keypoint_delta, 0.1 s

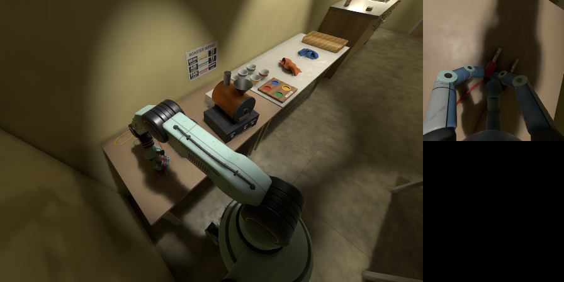R -283 762 353, 28 85 -44, -85 1 -52, 16, tips 0 -26 141, 2 1 142, 18 -10 95. Base. Camera 772, 0 82 58, 100 0 0

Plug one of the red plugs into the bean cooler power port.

R500501500485501491513501508t500513497i499499499m500500501 B500500500
